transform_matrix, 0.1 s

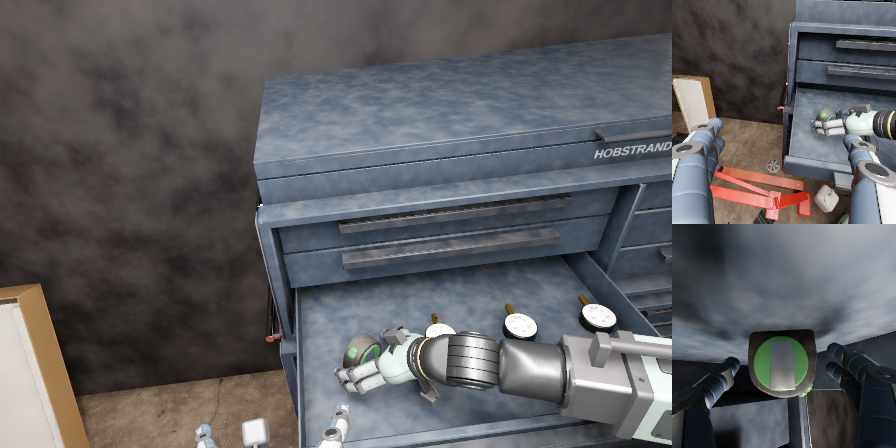R 655 3 39, 77 -6 -64, 7 100 0, 96, tips 0 -58 146, 12 55 147, -12 55 147. L 593 239 220, 69 -53 -50, -62 -78 -2, 126, tips 0 75 145, 12 -74 147, -12 -74 147. Camera 366 353 660, 55 -59 -59, -77 -64 -8
right matrix: -0.639 0.072 0.766 0.655 0.044 0.997 -0.057 0.003 -0.768 -0.003 -0.641 0.039; gripper: 0.096; thumb: 0.000 -0.058 0.146; index: 0.012 0.055 0.147; middle: -0.012 0.055 0.147
left matrix: 0.377 -0.620 0.688 0.593 -0.324 -0.784 -0.529 0.239 0.868 -0.023 -0.496 0.220; gripper: 0.126; thumb: 0.000 0.075 0.145; index: 0.012 -0.074 0.147; middle: -0.012 -0.074 0.147

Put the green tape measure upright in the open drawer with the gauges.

right matrix: -0.639 0.073 0.765 0.647 0.044 0.997 -0.058 0.003 -0.768 -0.003 -0.641 0.062; gripper: 0.107; thumb: 0.000 -0.063 0.145; index: 0.012 0.061 0.146; middle: -0.012 0.061 0.146
left matrix: 0.377 -0.620 0.688 0.593 -0.324 -0.784 -0.529 0.239 0.868 -0.024 -0.497 0.220
